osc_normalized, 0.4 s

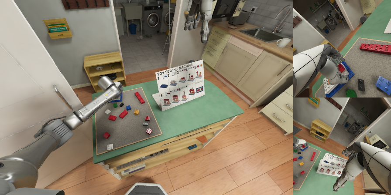R 585 -144 590, 0 0 -100, 99 16 0, 104, tips 9 -10 133, 25 112 135, 6 113 135, -11 113 131. L 753 242 83, 2 0 -100, -100 5 -2, 51, tips 13 -17 134, 25 -84 135, 7 -85 135, -11 -45 67. Base. Camera 137 4 736, 67 3 -74, 4 -100 0

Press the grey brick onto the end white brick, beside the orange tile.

[-0.002, 0.001, 0.001, 0.000, 0.000, 0.000, -1.00, 0.000, 0.000, 0.000, 0.000, 0.000, 0.000, 0.000, 0.000, 0.000, 0.000, 0.000, 0.000, -0.397, -0.385, 0.023, 0.003, 0.006, -0.712, 0.00, 0.000, 0.000, 0.000, 0.000, 0.000, 0.000, 0.000, 0.000, 0.000, -0.001, 0.006, 0.013, 0.000, 0.000, 0.000]
